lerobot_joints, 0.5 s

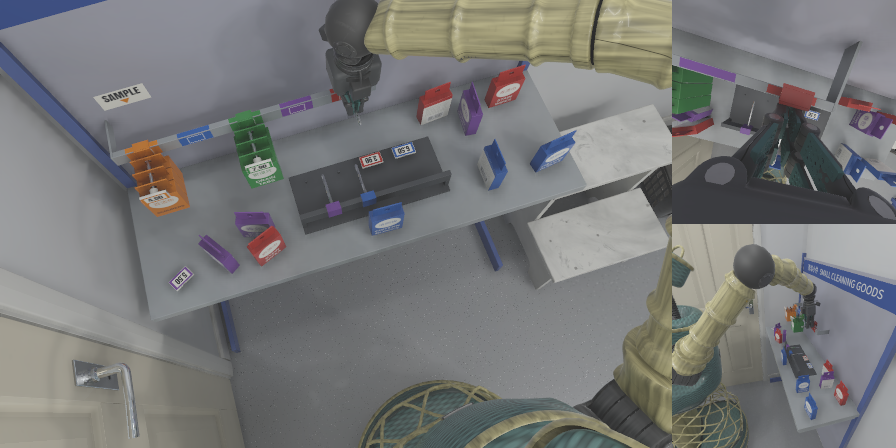R joints 146 17 36 96 139 62 51, 765 -79 267, 13 -2 -99, -15 -99 0, 4. Torso joints 506. Camera 257 143 1115, 33 -10 -94, -43 -90 -5
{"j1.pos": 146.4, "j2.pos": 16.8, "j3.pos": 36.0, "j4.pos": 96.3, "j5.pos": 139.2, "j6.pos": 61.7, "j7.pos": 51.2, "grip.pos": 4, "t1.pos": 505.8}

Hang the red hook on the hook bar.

{"j1.pos": 146.0, "j2.pos": 16.5, "j3.pos": 35.8, "j4.pos": 96.6, "j5.pos": 139.0, "j6.pos": 61.0, "j7.pos": 52.0, "grip.pos": 0, "t1.pos": 505.8}
